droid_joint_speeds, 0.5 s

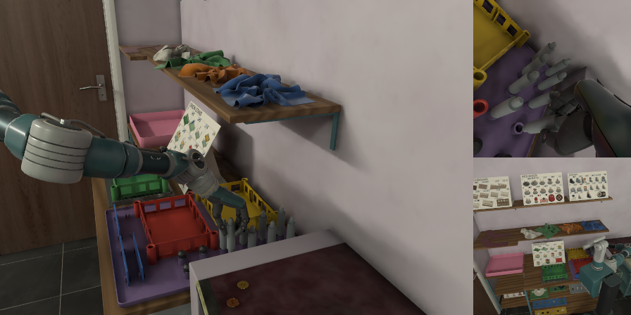R joints 72 84 -96 93 48 -44 51, 500 -531 123, -5 -16 -99, 93 -37 1, 16, tips 15 30 124, 21 62 126, 4 60 126, -13 54 121, -28 57 110. Torso joints 745. Base. Camera -66 -1144 679, 64 67 -38, 73 -69 1

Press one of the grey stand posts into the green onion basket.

[0.01, 0.01, 0.01, 0.02, 0.01, -0.02, -0.01, 0.99, 0.001, 0.005, -0.001, 0.001, -0.002, -0.002, 0.000, 0.000, 0.000, 0.000, 0.000, 0.000, 0.000, 0.000, 0.000, 0.000, 0.000, 0.000, 0.000]
